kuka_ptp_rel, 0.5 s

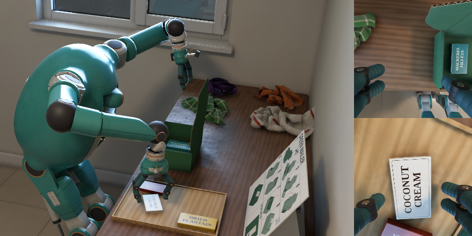R joints 91 95 -80 114 -85 74 15, 430 -373 866, -1 -1 -100, -91 -42 1, 71, tips 0 -45 145, 12 43 147, -12 44 146. L joints 100 84 -45 132 -77 98 -16, 398 222 1054, 25 -1 -97, -1 -100 1, 72, tips 0 45 146, 12 -43 147, -12 -44 146. Torso joints 424. Base. Camera 771 -1723 1787, -18 89 -41, 97 23 7

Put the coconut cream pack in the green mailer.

R: PTP_REL {A1 -1.96, A2 -1.26, A3 -1.06, A4 -0.62, A5 -1.88, A6 -2.52, A7 0.38}
R: GRIP(65.8)
R: SET_thumb({thumb_x 0.0, thumb_y 5.3, thumb_z 0.0})
R: SET_index({index_x 0.0, index_y -4.3, index_z -0.1})
R: SET_middle({middle_x 0.0, middle_y -4.3, middle_z 0.0})
L: PTP_REL {A1 0.05, A2 -0.09, A3 -0.03, A4 -0.03, A5 -0.02, A6 0.05, A7 0.05}
